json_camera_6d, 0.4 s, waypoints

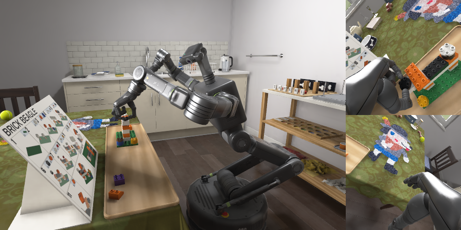R -159 -191 1431, 2 96 27, -99 6 -12, 96, tips 15 -12 123, 21 106 124, 4 106 125, -13 107 122, -28 104 102. L -215 23 975, 6 96 29, 99 -8 7, 15, tips 17 -25 107, 18 -66 108, 6 -45 62, -10 -43 56, -22 -41 51. Base. Camera 403, -2 -96 -27
{"right": {"position": [-0.159, -0.191, 1.431], "rotation": [0.135, 0.264, -0.955, -0.991, 0.055, -0.124], "gripper": 0.096, "thumb": [0.015, -0.012, 0.123], "index": [0.021, 0.106, 0.124], "middle": [0.004, 0.106, 0.125], "ring": [-0.013, 0.107, 0.122], "little": [-0.028, 0.104, 0.102]}, "left": {"position": [-0.215, 0.023, 0.975], "rotation": [-0.093, -0.282, 0.955, 0.994, -0.084, 0.072], "gripper": 0.015, "thumb": [0.017, -0.025, 0.107], "index": [0.018, -0.066, 0.108], "middle": [0.006, -0.045, 0.062], "ring": [-0.010, -0.043, 0.056], "little": [-0.022, -0.041, 0.051]}, "base": [0.000, 0.000, 0.000]}

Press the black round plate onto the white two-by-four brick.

{"right": {"position": [-0.159, -0.191, 1.431], "rotation": [0.135, 0.265, -0.955, -0.991, 0.055, -0.124], "gripper": 0.096, "thumb": [0.015, -0.012, 0.123], "index": [0.021, 0.106, 0.124], "middle": [0.004, 0.106, 0.125], "ring": [-0.013, 0.107, 0.122], "little": [-0.028, 0.104, 0.102]}, "left": {"position": [-0.217, 0.022, 0.974], "rotation": [-0.092, -0.282, 0.955, 0.994, -0.085, 0.071], "gripper": 0.012, "thumb": [0.016, -0.025, 0.107], "index": [0.018, -0.065, 0.108], "middle": [0.007, -0.044, 0.063], "ring": [-0.010, -0.043, 0.055], "little": [-0.021, -0.041, 0.052]}, "base": [0.000, 0.000, 0.000]}
